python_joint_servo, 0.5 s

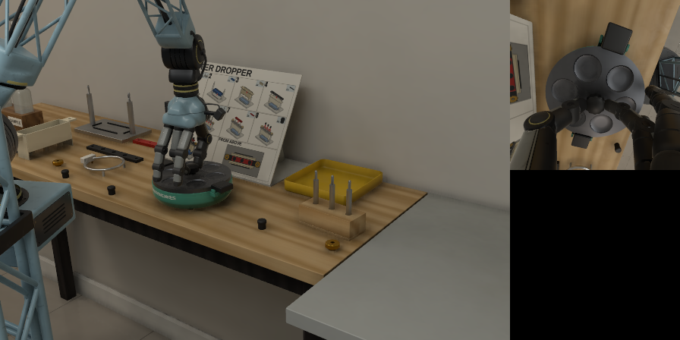R joints 69 28 46 125 -32 40 -163, 503 -259 88, 0 0 -100, -95 31 0, 27, tips 0 -26 175, 30 94 176, 0 24 177, -30 94 176. Torso joints 488. Camera -886 -757 636, 91 22 -36, 22 -97 -3
arm.servo_j([1.205, 0.481, 0.803, 2.179, -0.551, 0.692, -2.842])
arm.gripper.move(0.027)
arm.move_thumb(0.000, -0.026, 0.175)
arm.move_index(0.030, 0.094, 0.176)
arm.move_middle(0.000, 0.024, 0.177)
arm.move_ring(-0.030, 0.094, 0.176)
torso.move(0.488)

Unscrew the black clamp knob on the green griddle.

arm.servo_j([1.201, 0.479, 0.798, 2.178, -0.545, 0.693, -2.824])
arm.gripper.move(0.030)
arm.move_thumb(0.000, -0.028, 0.175)
arm.move_middle(0.000, 0.026, 0.177)
